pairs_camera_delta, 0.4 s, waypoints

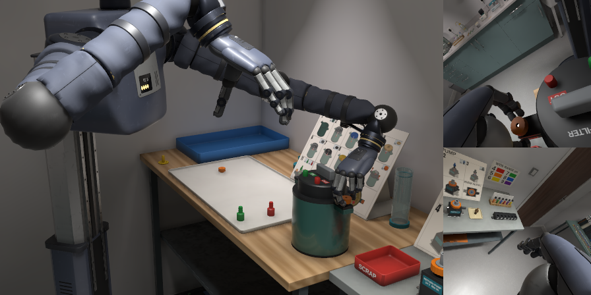R 51 -59 889, 1 95 31, 95 8 -29, 96, tips 15 -12 123, 21 106 124, 4 106 125, -13 107 122, -28 104 102. L 323 129 1355, 1 95 31, 78 -20 59, 33, tips 14 -23 124, 24 -71 126, 6 -71 126, -10 -40 62, -21 -40 56. Base. Camera 1578, -1 -95 -31

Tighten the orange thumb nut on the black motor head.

R: position x=+0 y=-1 z=+1 | L: position x=-1 y=+1 z=+0 rotation rx=-0.2 ry=-34.7 rz=-11.4 grip=+1 thumb thumb_x=+0 thumb_y=+0 thumb_z=+0 index index_x=+0 index_y=+0 index_z=+0 middle middle_x=-1 middle_y=+0 middle_z=+0 ring ring_x=+0 ring_y=+0 ring_z=+4 little little_x=+0 little_y=+0 little_z=+2 | base forward=+0 left=+0 turn_left=+0.0
